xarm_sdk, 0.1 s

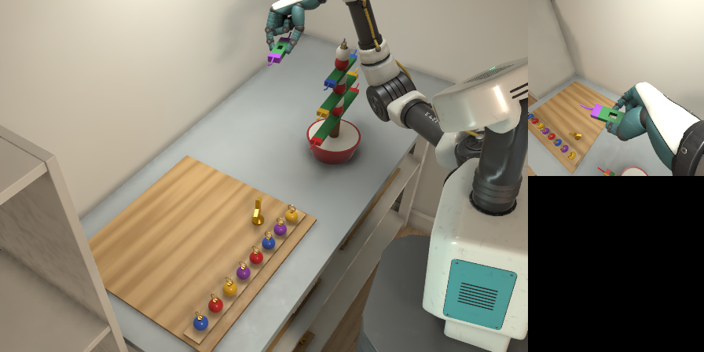R 539 -360 408, -2 53 -85, 100 5 0, 13, tips 17 27 124, 16 64 126, 6 45 62, -10 43 55, -22 42 50. Base. Camera 141 669 1074, 28 -65 -70, -92 -39 0
arm.set_servo_cartesian([538.9, -360.4, 407.6, 179.8, -32.0, 92.9])
arm.set_gripper_position(112)
arm.move_thumb(16.7, 27.1, 124.1)
arm.move_index(15.6, 64.3, 125.7)
arm.move_middle(6.5, 45.2, 62.4)
arm.move_ring(-10.2, 43.2, 55.5)
arm.move_little(-22.4, 41.7, 50.3)
base.move(0.0, 0.0, 0.0)

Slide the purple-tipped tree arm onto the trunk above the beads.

arm.set_servo_cartesian([535.2, -366.4, 407.5, 179.6, -32.2, 92.8])
arm.set_gripper_position(0)
arm.move_thumb(16.5, 44.0, 119.2)
arm.move_index(18.0, 47.7, 120.4)
arm.move_middle(6.4, 44.5, 62.7)
arm.move_ring(-10.0, 43.2, 55.6)
arm.move_little(-22.0, 41.6, 50.3)
base.move(-15.7, -24.9, -3.2)
